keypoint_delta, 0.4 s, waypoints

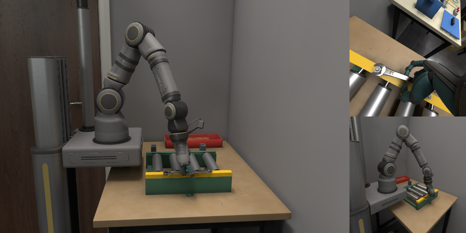R 51 388 910, 22 88 43, -7 45 -89, 10, tips 15 24 91, 24 55 92, 5 37 62. Base. Camera 465, 0 21 98, 100 -1 0

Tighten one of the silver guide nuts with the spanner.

R502501509499504491501495508t500499500i493483492m500500500 B500500500
